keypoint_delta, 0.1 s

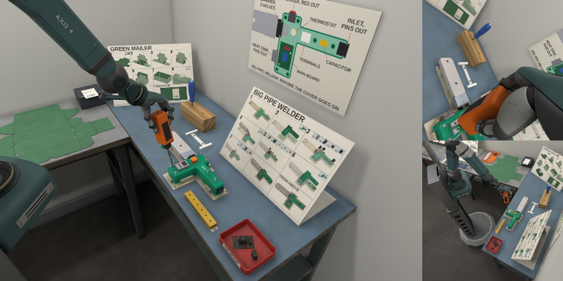R -152 486 719, 20 98 -6, 52 -6 85, 36, tips 15 19 124, 20 70 125, 3 69 125. Base. Camera 1520, 1 61 80, 100 -1 0

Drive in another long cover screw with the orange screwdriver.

R508480495502500515489502486t501535488i500481494m500484493 B500500500
